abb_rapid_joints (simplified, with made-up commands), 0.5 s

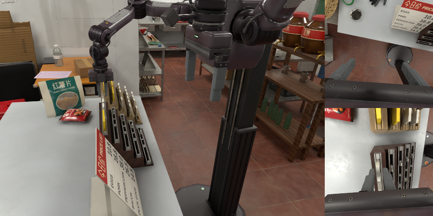R joints 95 33 -115 77 -69 9 51, 558 -217 255, 0 0 -100, -99 11 0, 19. L joints -2 138 0 101 -75 47 109, 406 454 546, 0 0 -100, 0 -100 0, 110. Torso joints 934. Base. Camera 664 895 743, -31 -83 -46, -94 34 3
T_ROB_R: MoveAbsJ [95.1,33.0,-114.9,77.3,-69.1,8.7,51.2], v10, fine, tool0;
T_ROB_R: g_MoveTo 18.9;
T_ROB_L: MoveAbsJ [-2.5,138.5,0.1,100.8,-74.6,46.7,108.7], v10, fine, tool0;
T_ROB_L: g_MoveTo 110.0;
Set_torso [933.5];
Set_base [0.0,0.0,0.0];

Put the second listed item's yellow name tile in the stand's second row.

T_ROB_R: MoveAbsJ [100.1,43.7,-115.2,81.4,-72.9,9.8,43.7], v200, fine, tool0;
T_ROB_L: MoveAbsJ [-2.5,138.5,0.2,100.8,-74.6,46.7,108.7], v10, fine, tool0;
Set_base [0.1,0.1,0.0];
